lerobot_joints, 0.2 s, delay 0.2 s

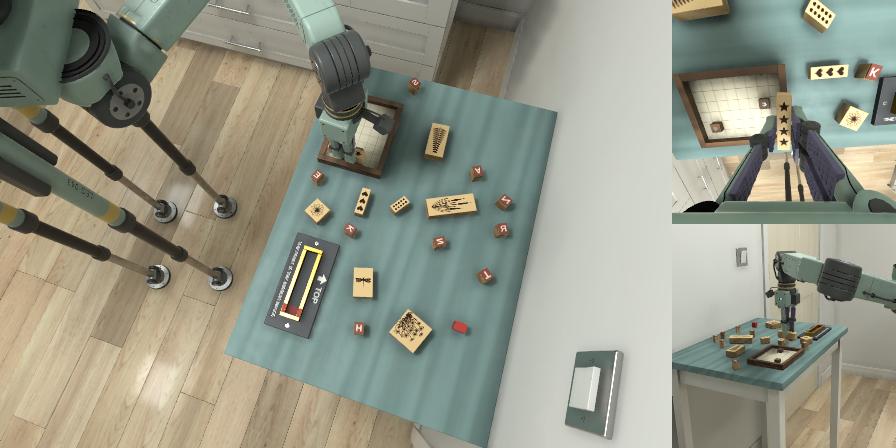R joints -52 104 80 118 73 91 -43, 640 -69 88, 1 -1 -100, -41 -91 1, 17. Torso joints 618. Base. Camera 656 -459 832, -5 30 -95, 100 -1 -6
{"j1.pos": -51.9, "j2.pos": 104.2, "j3.pos": 80.1, "j4.pos": 117.6, "j5.pos": 73.0, "j6.pos": 91.3, "j7.pos": -42.8, "grip.pos": 14, "t1.pos": 618.3, "forward.pos": 0.0, "left.pos": 0.0, "turn_left.pos": 0.0}

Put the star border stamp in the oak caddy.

{"j1.pos": -54.8, "j2.pos": 103.5, "j3.pos": 81.8, "j4.pos": 120.7, "j5.pos": 74.3, "j6.pos": 89.8, "j7.pos": -47.4, "grip.pos": 8, "t1.pos": 618.4, "forward.pos": 0.0, "left.pos": 0.0, "turn_left.pos": 0.0}
